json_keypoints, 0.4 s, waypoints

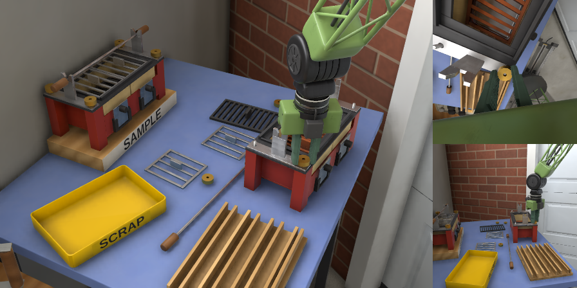R 773 -47 125, 0 0 -100, -28 -96 0, 25. Base. Camera 65 416 797, 74 -29 -60, -35 -94 1
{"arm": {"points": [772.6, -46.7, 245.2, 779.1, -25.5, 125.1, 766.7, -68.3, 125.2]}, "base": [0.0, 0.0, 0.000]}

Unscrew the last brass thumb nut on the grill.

{"arm": {"points": [772.6, -46.7, 245.2, 781.3, -18.4, 125.1, 764.5, -75.5, 125.2]}}
